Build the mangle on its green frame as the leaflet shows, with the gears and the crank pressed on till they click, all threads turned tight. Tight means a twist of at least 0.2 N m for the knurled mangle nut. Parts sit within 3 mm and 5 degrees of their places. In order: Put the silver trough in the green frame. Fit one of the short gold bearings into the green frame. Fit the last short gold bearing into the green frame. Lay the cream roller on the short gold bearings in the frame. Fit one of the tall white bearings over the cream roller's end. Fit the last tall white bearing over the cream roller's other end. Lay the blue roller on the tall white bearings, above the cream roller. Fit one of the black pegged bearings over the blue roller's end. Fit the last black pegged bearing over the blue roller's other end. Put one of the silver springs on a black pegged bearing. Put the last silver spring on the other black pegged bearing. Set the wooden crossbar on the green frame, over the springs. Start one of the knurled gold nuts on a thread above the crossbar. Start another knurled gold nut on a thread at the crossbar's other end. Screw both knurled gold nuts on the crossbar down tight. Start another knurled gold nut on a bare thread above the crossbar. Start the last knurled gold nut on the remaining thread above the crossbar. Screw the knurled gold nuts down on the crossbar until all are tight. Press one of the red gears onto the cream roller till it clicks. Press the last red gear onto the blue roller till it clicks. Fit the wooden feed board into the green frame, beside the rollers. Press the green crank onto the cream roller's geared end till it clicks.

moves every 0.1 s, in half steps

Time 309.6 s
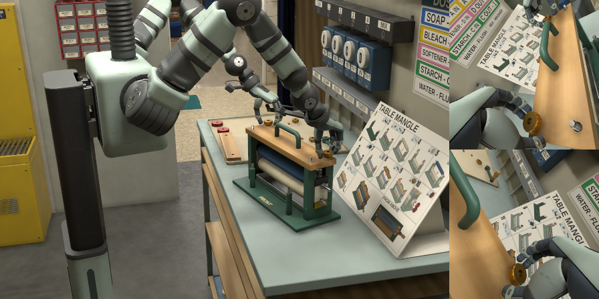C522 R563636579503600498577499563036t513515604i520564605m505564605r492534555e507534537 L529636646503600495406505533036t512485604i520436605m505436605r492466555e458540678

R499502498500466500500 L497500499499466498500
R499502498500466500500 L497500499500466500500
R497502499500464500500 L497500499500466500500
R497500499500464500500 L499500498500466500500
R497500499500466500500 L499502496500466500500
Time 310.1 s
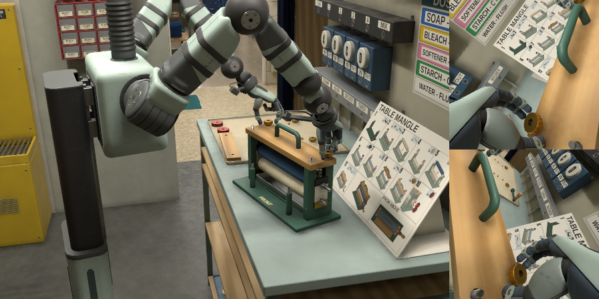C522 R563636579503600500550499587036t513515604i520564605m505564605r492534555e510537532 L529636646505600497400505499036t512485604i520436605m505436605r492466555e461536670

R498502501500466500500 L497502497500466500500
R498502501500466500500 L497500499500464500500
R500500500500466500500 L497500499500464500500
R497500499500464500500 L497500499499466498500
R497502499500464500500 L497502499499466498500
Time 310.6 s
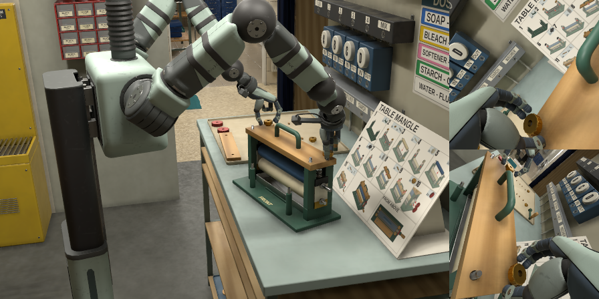C522 R564636579503600501519499598036t513515604i520564605m505564605r492534555e514541530 L528636646506600499406505467036t512485604i520436605m505436605r492466555e466533657

R498502501500466500500 L497502499500466500500
R498500501500466500500 L499502498500466500500
R498500501500466500500 L497502497500464500500
R498502501500466500500 L497502499500464500500
R498502501500464500500 L497502499500466500500
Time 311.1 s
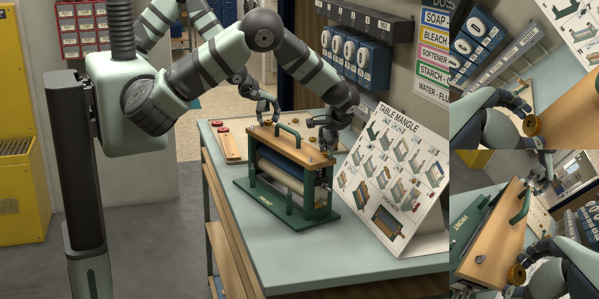C522 R564636579503600502487499599036t513515604i520564605m505564605r492534555e518547531 L528636646506600501422506438036t512485604i520436605m505436605r492466555e470534645

R498502501500464500500 L497502499500466500500
R498500501500466500500 L497502499500466500500
R497500499500466500500 L497502499500466500500
R497502499500464500500 L498500501500466500500
R498502501500466500500 L498500501498466501500
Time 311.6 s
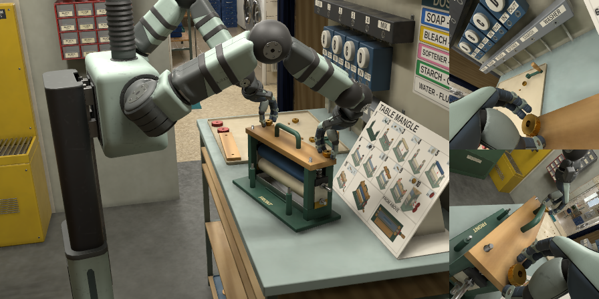C522 R564636579502600503455499590036t513515604i520564605m505564605r492534555e522553533 L529636646505600503445506417036t512485604i520436605m505436605r492466555e474537637

R499500503500478500500 L497502499498478501500
L496502499500490500500
hold
R496502499500500500500
Rt500501500i500499500m500499500 Li500501500m500501500
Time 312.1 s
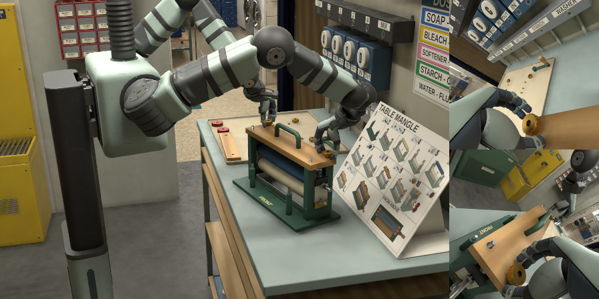C522 R564636579501600503447498585036t513515604i520564605m505564605r492534555e523556534 L528636646505600504455505411036t512485604i520436605m505436605r492466555e475538635

Rt500504500i500496500m500496500 Lt500496500i500505500m500505500
Rt500505500i500495500m500495500 Li500505500
L498502501t500496500i500505500m500505500
Rt499504500i500496500m500495500 Lt500497500i500505500m500505500
Rt499503500i500496500m500495500 Lt500497500i500505500m500505500
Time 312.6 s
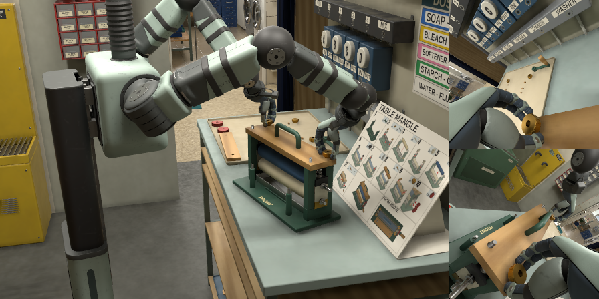C522 R564636579501600503447498585026t513520604i520559605m505558605r492534555e523556534 L528636646505600504454505411026t513481604i520443605m505442605r492466555e475538635

Rt500504500i500496500 Lt500497500i500505500m500505500
Rt500504500i500495500m501500500 Lt500497501i500501500m500505500
Rt500499500i500497500m500501500 Lt500499500i499502499m500501499
Rt501507498i499498499m500496498 Lt501491498i499506498m500504498r500500499
Rt501515496i499494498m499492497r500500498 Lt502483494i498510497m500508496r500500497
Rt501516496 Lt502480494i498512497m500510496
Ri499493498r500500497 L498500501500502500500t502480493i498513496m499511496
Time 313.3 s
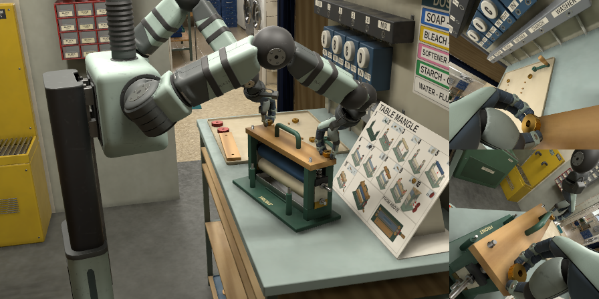C522 R564636579501600503447498585019t512523604i520555605m505555605r492534554e523556534 L528636646505600504454505411019t513477604i520446605m506446605r492466553e475538635

R496500501500512500500i499492498m500493498 L498500501500512500500t502481494r500500498
R496500501500526500500t502515496r500500498 L498500501500526500500r500500498
R496500501499532498500r500500498 L497500499502534499500t502480493m500509496r500500498
R496500501499534498500t503516495r500500498 L497500499501536497500
R496500499500534500500r500500498 L498500501500536500500i499512496r500500498e488490537
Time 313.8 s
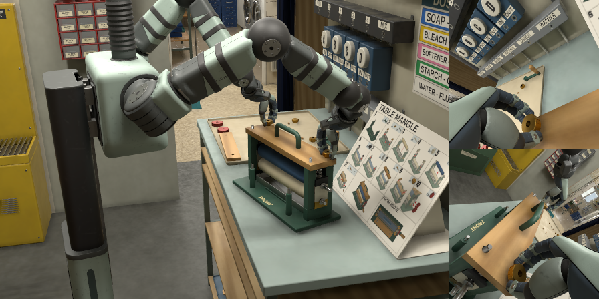C522 R564636579502600502466499594019t512523604i520554605m505555605r492534551e521551533 L529636646506600503435506424018t512477604i520446605m505447605r492466550e472535639

R496500499500534500500t503517495m500493498r500500498 L498500501500534500500
R497500499500536500500t504519494i498491497m500491497r500501498 L498500501502534499500
R496500499500536500500t504520493i498490497m500490496 L498500501501534497500r500499498
R496500499500534500500r500501499 L498500501500534500500
R496500499500534500500r500501499e485482492 L497500503500536500500
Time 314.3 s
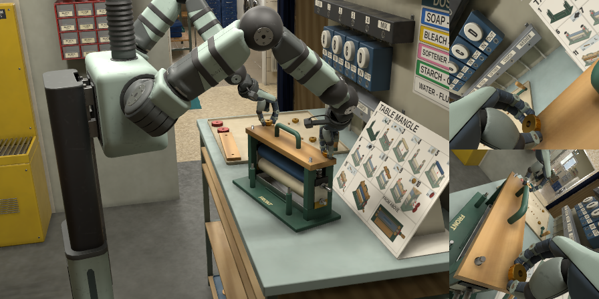C522 R564636579503600501498499600018t511524604i520554605m505555605r492535548e516545531 L529636646506600501415506448018t512478604i521447605m505447605r492465548e469533649

R496500501500536500500 L497500503500536500500
R496500499500536500500 L499500503500534500500r499499499
R496500499500534500500 L499500503500534500500
R496500499500534500500 L499500503500534500500
R496500501498536501500 L497500503502534499500
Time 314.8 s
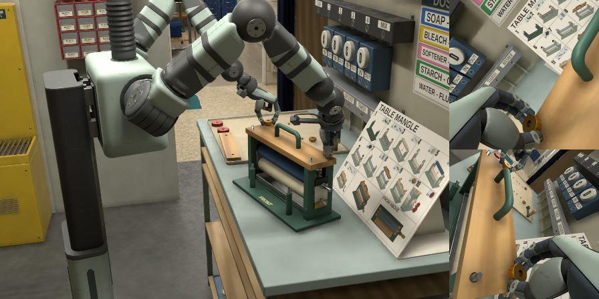C522 R564636579503600501530498595018t511524604i520555605m505555605r492536547e513540530 L529636646506600498402505479018t513478604i521447605m505448605r491464547e464534662

R496500501498536501500 L497500503502534499500
R496500499500534500500 L497500503500534500500
R496500499500534500500 L497500505500534500500
R496500499500536500500 L497500505500534500500
R496500499500536500500 L497500505500534500500m500507497r500499500
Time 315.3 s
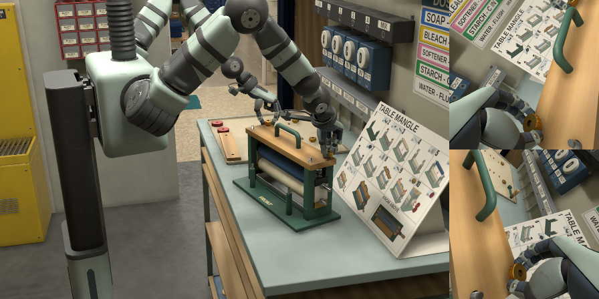C522 R564636579503600500559499581018t512524604i520555605m505555605r492536547e509536533 L529636646505600497401506510018t514478604i521446605m505448604r491464547e460537673

R496500499498536501500t505519493i498489496 L497502505500536500500
R496500501498534501500 L497502505500536500500e492520534
R496500501500534500500 L497502503501534502500
R496500501500536500500 L497502505503534501500t499480494
R496500501500536500500 L497502505502534499500
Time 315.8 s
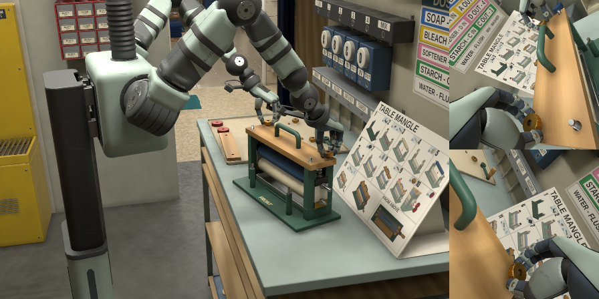C522 R564636579502600498582499557018t513524604i520556605m505555605r492536547e506533540 L529636645504600495409505542018t514477604i521446606m505448604r491463547e458541680

R496500501500536500500 L497502505500534500500
R494500502498536501500 L497502505501534502500
R496500501498534501500t502518494i498488496 L497502505501534502500
R496500501500534500500 L497502505501534502500t498481493i497514495
R496500501500536500500 L497504503501536502500
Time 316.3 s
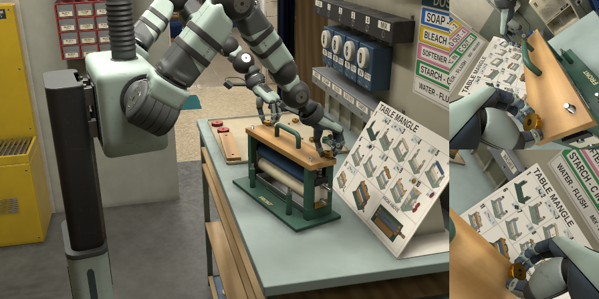C522 R564636579502600497596499528018t514524604i520556605m505555605r492536547e503532549 L529636646502600494427506568018t514476604i521445606m505447605r491463547e459544682

R496500501500536500500 L499504503501536502500
R496500501500536500500 L499502504500534500500
R496500501501536502500 L497502505502534499500
R496500501499536503500 L497504505503534501500
R494500502498536501500 L499504503501534502500
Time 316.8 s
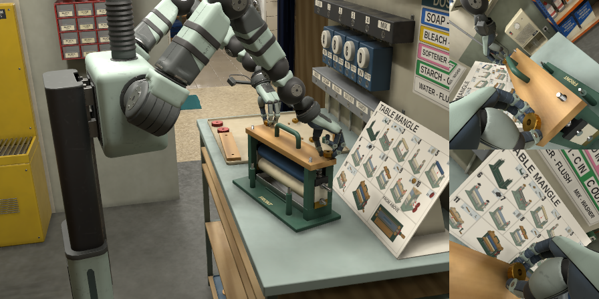C522 R564636579501600497600499495018t514524604i520556605m505555605r492536547e501533559 L529636645501600494453506588018t513476604i521445606m505447605r491463547e463547681

R494500502500536500500 L499502503501534502500
R496502501500536500500 L499502503501536502500
R496502501501534502500 L499504503503536501500
R496500501501534502500 L499504503503534501500
R496502501498536501500 L499502503501534502500
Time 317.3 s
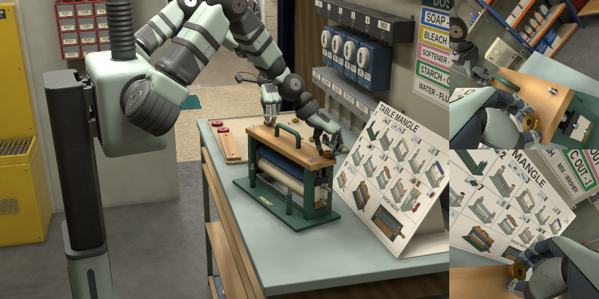C522 R564636579500600497593499464018t514524604i520556605m505555605r492536547e500536566 L529636645498600494483506598018t513476604i521445606m505447605r491463547e469551679

R496502501498536501500t501518494 L499504503501534502500
R496502501501536502500 L499504503503534501500
R496502501501536502500 L499502503503534501500
R496502501500536500500 L499504503501536502500
R496502501500536500500 L499504503501536502500
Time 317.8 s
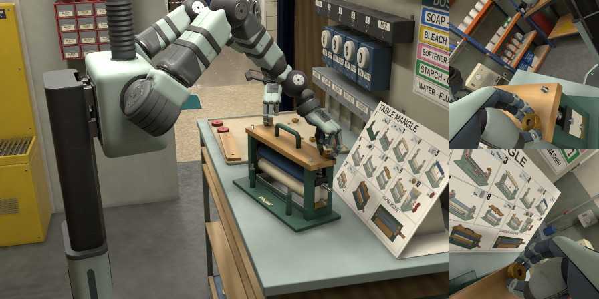C522 R564636579499600497579499438018t513524604i520556605m505555605r492536547e501540572 L529636646496600495512506599018t513476604i521445606m505446605r491463547e475556675

R496502501501534502500 L498504501503534501500
R496502499501534502500 L498502501503534501500
R496502499501534502500 L498502501503534501500
R496502501498524501500 L498504501502524499500
R496502501498510501500
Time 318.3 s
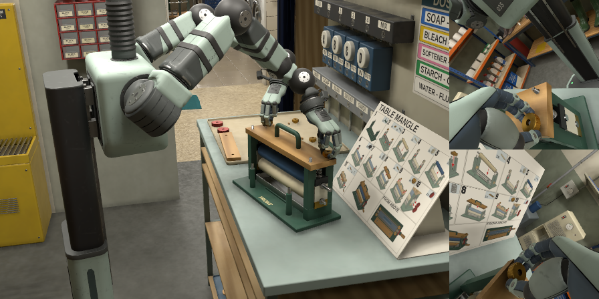C522 R564636579498600497555499416018t513524604i520555605m505555605r492536547e503546576 L529636646495600496543506590018t512476604i521445606m505446605r491463547e480560671

hold
L498502501501500502500
hold
Rt500518494
Rt500516495i499490497m499492497 Lt500485495i498513496m500508497
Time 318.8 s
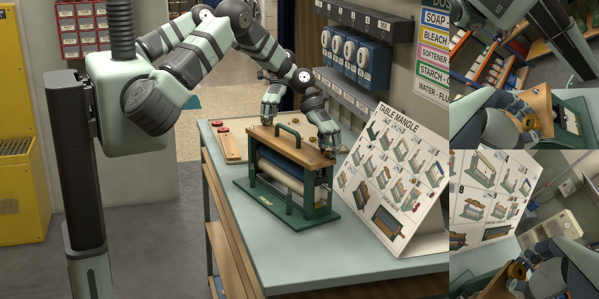C522 R564636579498600497554498416018t513524604i520555605m505555605r492536547e503546576 L529636646495600496544506590018t512476604i521445605m505446605r491463547e480560671

Rt500507498i499496499m500497499 Lt500494498i499505499m500503499
Rt501500500i499500500m501500500 Lt500501500i500499500m500499500
Rt500499500i500501500m500501500
Rt500499500 Li500499500
Ri500501500m500501500 Lt500501500m500499500
Rt500498500i500502500m500502500 Lt500502500i500498500m500498500
Rt500494500i499506500m500506500r500499502 Lt500506500i499494499m500494499r500501502
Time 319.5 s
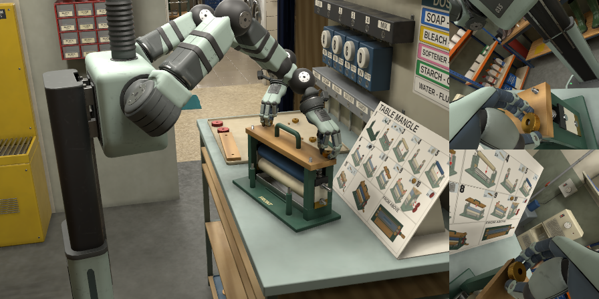C522 R563636579498600497554499416023t514522604i520559605m505557605r492536547e503546576 L529636646495600496544506590023t512478604i521442606m505443605r491463547e480560671

Rt499493500i499507500m500508500r500499504 Lt501507500i499492499m500492499r500501504
Ri500504500m500505500r500499505 L497502499i499495500m500494500r500501504
Ri500501500r500499505 Lt501503501m500498501r500501505
Ri500499500r500499504 Li500501500r501501504
Lr501501504
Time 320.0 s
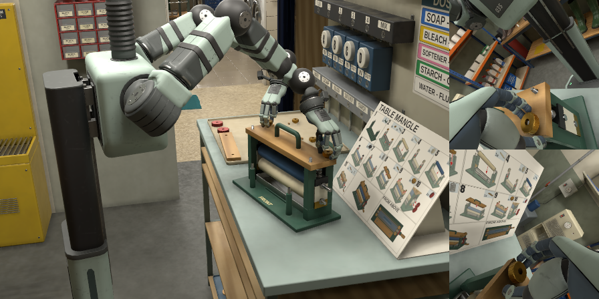C522 R563636579498600497554499416036t513515604i520564605m505564605r492534554e503546576 L529636646494600496544506590036t513485605i520436605m505436605r492465553e480560671

R497500499502492499500 L497500499500488500500
R497500499502482499500r500500501 L498500501500474500500
R497500497500476500500 L498500501500466500500
R496502499500474500500 L496502501500464500500
R497502499500474500500 L497500499500464500500
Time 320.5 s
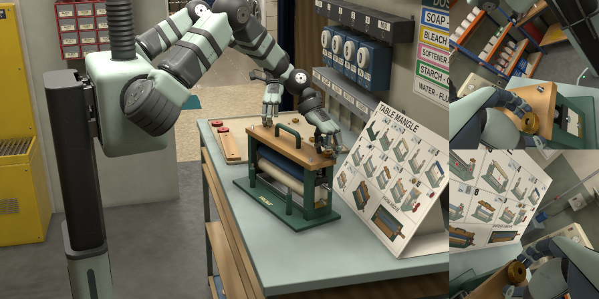C522 R563636579498600497569499427036t513515604i520564605m505564605r492534555e502543574 L529636646495600495519506598036t513485605i520437605m505436605r492466555e477557674

R497502499500474500500 L497500499500464500500
R499500498500474500500 L498500501499466498500e475484520
R497500499500474500500 L498502501500466500500
R497500499500476500500 L497500499500466500500
R497500499500476500500 L497500499500464500500
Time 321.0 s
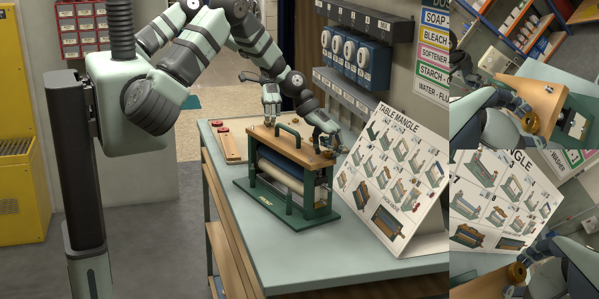C522 R563636579498600496584499445036t513515604i520564605m505564605r492534555e501539571 L529636646497600494487505599036t513485605i520437605m505436605r492466555e471552678

R499502496500474500500 L498500501499464498500
R497502499502474499500 L497502499499466498500
R497500499502474499500 L497502499500466500500
R499500498500474500500 L497500499500466500500
R499502498500476500500 L498500501500464500500
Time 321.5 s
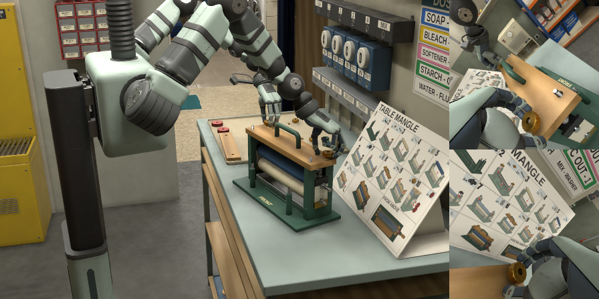C522 R563636579499600496594500467036t513515604i520564605m505564605r492534555e500536566 L529636646499600494456506590036t513485605i520437605m505436605r492466555e465548681

R497502499500476500500 L498500501500464500500
R497500499499474498500 L496502499500466500500
R497500499499474498500 L497500499499468498500e481492508
R497500499502484499500 L497500499500478500500
L497500499500490500500
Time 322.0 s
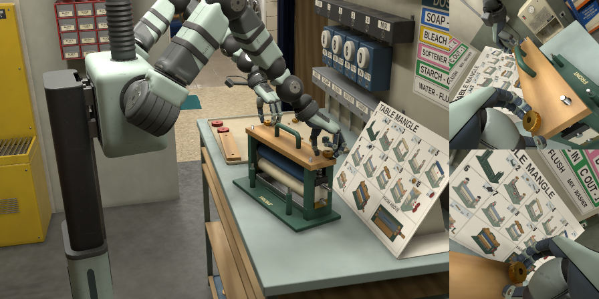C522 R563636579500600497599499485036t513515604i520564605m505564605r492534555e500534562 L529636646501600494434505575036t513485605i520437605m505436605r492466555e460546683

R499502498500498500500
hold
hold
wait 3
L499502496
R499502496
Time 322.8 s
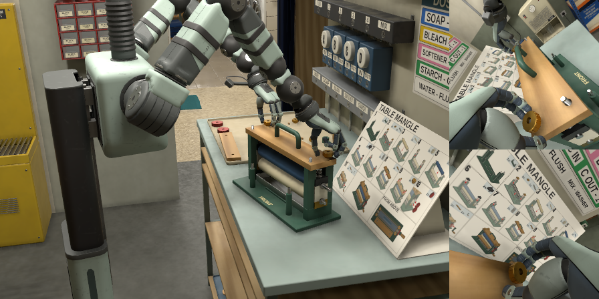C522 R563636579500600497599499486036t513515604i520564605m505564605r492534555e500534561 L529636646501600494434506575036t513485605i520437605m505436605r492466555e460546683

hold
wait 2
Rt500502500i500497500m500497500 Lt500496500i500502500m500503500
Rt500505500i500495500m500495500 Lt500494500i500505500m500505500
Ri500495500m500495500 Lm500505500
Rt500504500i500495500m500495500 Lt500495500i500505500m500505500
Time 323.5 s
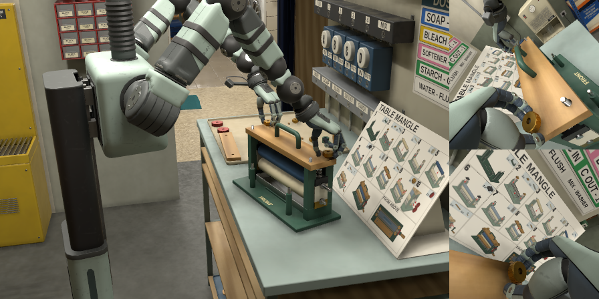C522 R563636579500600497599499486028t513519604i520559605m505560605r492534555e500534561 L529636646501600494434506575027t513480605i520440605m505441605r492466555e460546683

Rt500503500i500495500m500495500 Lt500495500i500505500m500505500
Rt500503500i500499500m500495500 Lt500495500i499500500m500505500
Rt500503500i500501500m500495500 Lt500500499m500506500
Rt500504500m500500499 Lt500493498i499504499m500503499
Rm500500499 Lt501486496i499509498m500505497r500500498
Rt499500500i500498499m500497499
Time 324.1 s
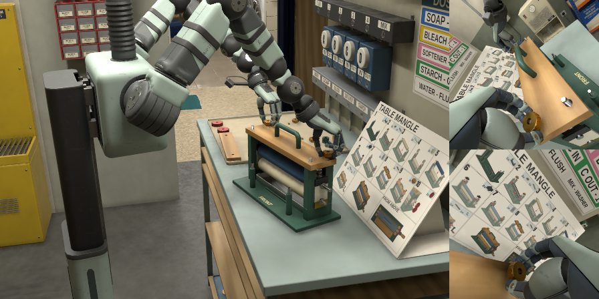C522 R563636579500600497599499486022t513524604i520559606m505557605r492534555e500534561 L529636646501600494434506575020t513476604i520442605m505445605r492466554e460545683

R498500501t500507498i499493498m500492498r500500499 Lt501484495i499509498m500506497r500500498
Rt501513496i499491498m499489497r500500497 Lt501486496r500500498
R496500501500504500500t502516495i499491498m499490496 L497500499500506500500r500500498
R496500501500514500500t502517494i499491498m499490496 L497500497502518499500t501485496i499509498m500506498r500500498
R496500501500522500500t502519493i499490497m500489495r500500498 L497502497502530499500
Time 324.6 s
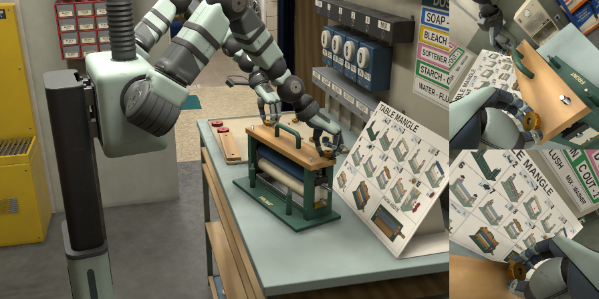C522 R563636579500600497598499481018t512525604i520557605m505554605r492534553e500534562 L529636646501600494438505578019t513476604i520443605m505446605r492466551e461546682

R496500501500526500500r500500498 L497502497500534500500t501483494i499510497m500507497r500500498
R498500501502526499500t503518494r500500498 L497502497500534500500t500480493i499511497m500508497r500500498
R498500501502526499500r500500498 L497502497500534500500r500500498
R497500499500526500500 L497502497500536500500i498511497r500499498
R498500501500528500500t505518494r500500498 L495502497500536500500
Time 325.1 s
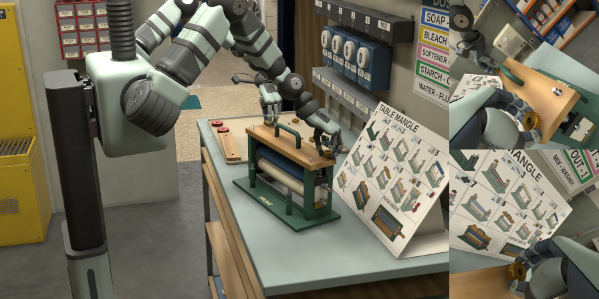C522 R564636579499600497590499457017t511525604i521556605m505554605r492534550e500537567 L529636646499600494468505595018t513475604i520443605m504447605r492465548e466549680

R498500501500528500500 L494502495500536500500
R497498499500526500500t505517494i498492498m499490496r500501498 L494500495500536500500t502480493i498513496m500508496r499499499
R497498499500524500500t506519494i498491498m499489496 L492502496501536502500
R498500501500526500500t505519493 L492502496501536502500
R498500501500526500500t505517494i499492498m500490496r500501499 L492500496500534500500
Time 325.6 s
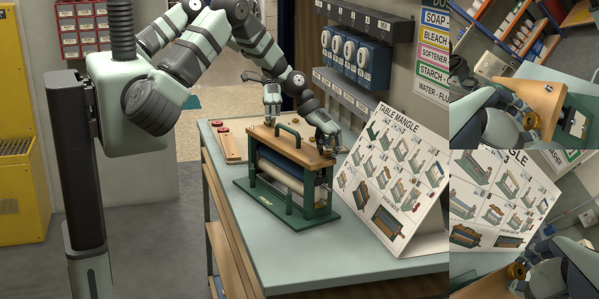C522 R564636579498600497577500436018t512525604i520556605m504554605r492535547e501540571 L529636646497600495500505600017t512475604i520443605m504448604r491464547e472553677

R497500499500526500500t505519493i499491497 L493500498500536500500
R497498499499526498500r499501500 L493502498501536502500
R498500501499526498500 L493502498501536502500
R498500501500526500500 L491502499500536500500
R497498499500526500500 L491502499500536500500i499512497m501506498
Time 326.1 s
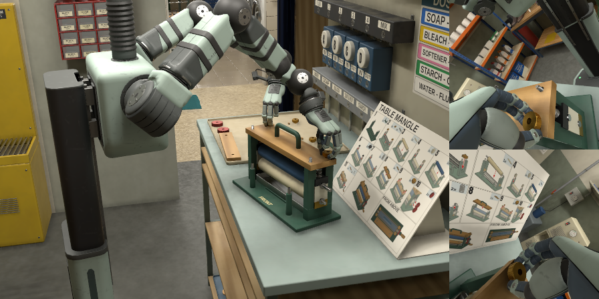C522 R564636579497600497560500420017t511525604i520556605m505554605r491536547e502544574 L529636645496600496532505595017t514476604i519444605m504448604r491464547e477557673

R497498499500522500500 L491502499500530500500
L491502499501516502500
L491502499501506502500
Rt507520493 Lt499479493
hold
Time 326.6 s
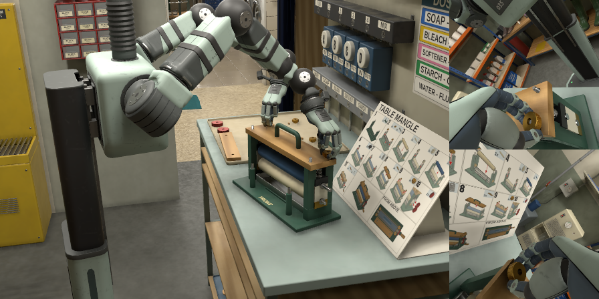C522 R564636579497600498554499416017t512525604i520556605m505554605r491536547e503545576 L529636645495600497542505591017t513476604i520444605m505448605r491464547e480559671

Rt504512497i499495499m500494498 Lt499487496i499507498m500504498
Rt500502500i500499500m500499500 Lt501498500i500501500m500501500
Rt499500500i500501500m500501500 Lt501500500i500499500m500499500
Rt500500499 Lt501500500
R498500501500502500500t500500499i500501500m500501500 Li500498500m500499500
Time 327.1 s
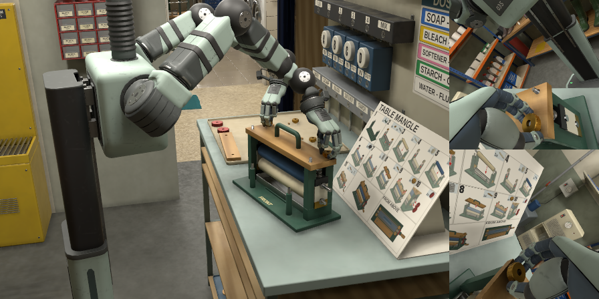C522 R564636579497600498554499416021t511523604i521557605m505556606r491536547e503545576 L529636645495600497542505591022t513479605i520443605m504446605r491464547e480559671

Rt500499500i500501500 Lt501500500i500498500m500499500
Rt500496500i500504500m500504499 Lt501503499i500495500m500496500
Rt501492500i500507500m500509499r500499503 Lt501507499i500493500m500490500r500501503
Rr501498505 Lt501507499i500495500m501491500r500501504
R497502499t501496500i499503500m500504500r501498506 Lt500504500m501495500r500501504
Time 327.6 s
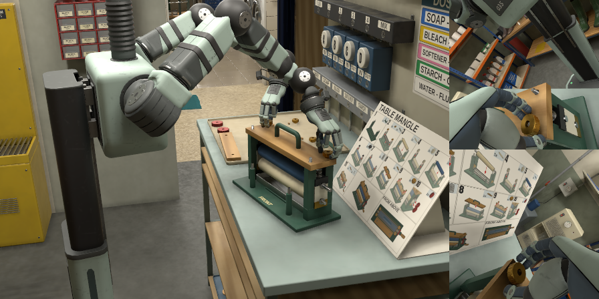C522 R564636579497600498553499416036t512516604i521564605m505564605r491534551e503546576 L528636645495600497542505591036t514485604i520436605m505437605r491465550e480559671

Ri499500500r500499505 Lt499501500r500501505
Rr500500503
R497502499500486500500 L500500500500488500500r501501503
R497502499500452500500r500500501 L500500500500456500500
R497500499502422499500 L498500501499430498500r500500501
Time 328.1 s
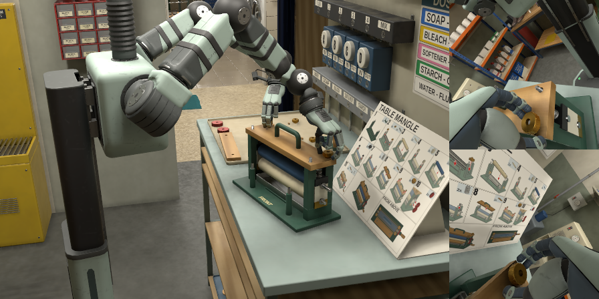C522 R564636579497600497566499425036t512515604i520564605m505564605r492534555e502543574 L529636645495600496529505596037t513486604i520436605m505436605r492466555e478557673

R493498498502410499500 L496498501499422498500r500500501
R495500497501410497500 L497498499499422498500e449466537
R497502499501410497500 L500500500500420500500
R500502500500410500500 L500502500500420500500
R499500498500410500500 L498502501499420498500
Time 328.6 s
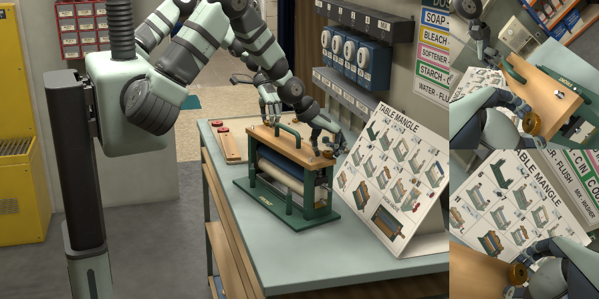C522 R563636579500600497600500507036t512515604i520564605m505564605r492533555e501533558 L529636645499600494451505587037t513486604i520436605m505436605r492466556e465548681

R499500496502422499500 L497500499499434498500
R499500496501456497500 L497498499499464498500
R499500498
hold
hold
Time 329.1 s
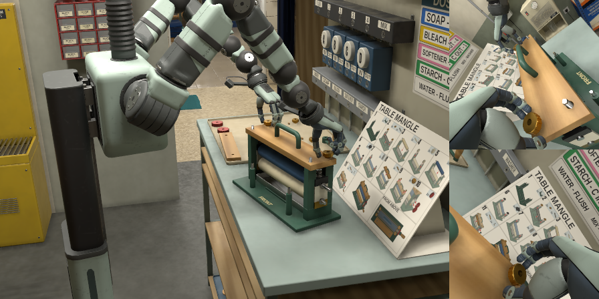C522 R563636579502600498594499534036t512515604i520564605m505564605r492533555e504532548 L529636646502600494432505573037t513486604i520436605m505436605r492466556e460545682

hold
hold
R497502497
hold
hold
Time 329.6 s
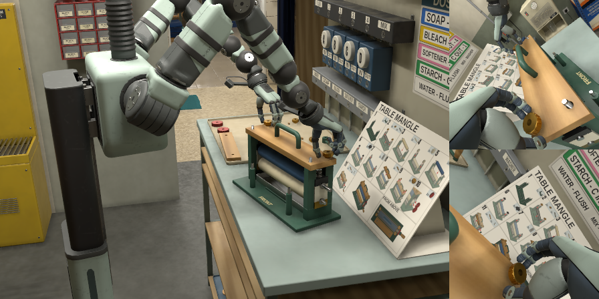C522 R563636579502600498594499534036t512515604i520564605m505564605r492533555e504532548 L529636645502600494432505573037t513486604i520436605m505436605r492466556e460545682

hold
Ri500499500m500499500 Li500501500m500501500
Rt501504500i500496500m500496500 Lt500496500i500505500m500504500
Ri500495500m500495500 Lm500505500
Rt501504500m500495500 Lt500496500i500505500m500505500
Rt500503500i500496500m500495500 Lt500497500i500505500m500505500
Rt500503500i500496500m500495500 Lt500497500i500505500m500505500
